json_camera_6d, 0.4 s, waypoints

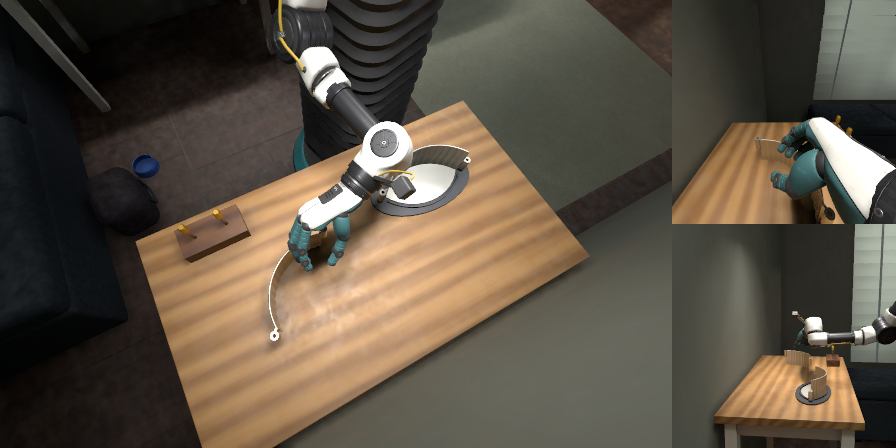R -28 64 566, -9 88 46, -95 6 -29, 28, tips 15 25 124, 21 69 126, 4 68 125, -12 70 122, -27 71 109. Base. Camera 693, 3 -36 -93
{"arm": {"position": [-0.028, 0.064, 0.566], "rotation": [0.284, 0.468, -0.836, -0.955, 0.061, -0.291], "gripper": 0.028, "thumb": [0.015, 0.025, 0.124], "index": [0.021, 0.069, 0.126], "middle": [0.004, 0.068, 0.125], "ring": [-0.012, 0.070, 0.122], "little": [-0.027, 0.071, 0.109]}, "base": [0.000, 0.000, 0.000]}

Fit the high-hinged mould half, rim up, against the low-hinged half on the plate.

{"arm": {"position": [-0.110, 0.051, 0.588], "rotation": [-0.110, 0.442, -0.890, -0.960, -0.278, -0.019], "gripper": 0.029, "thumb": [0.015, 0.025, 0.124], "index": [0.021, 0.069, 0.126], "middle": [0.004, 0.068, 0.125], "ring": [-0.012, 0.070, 0.122], "little": [-0.027, 0.072, 0.109]}, "base": [0.000, 0.000, 0.000]}
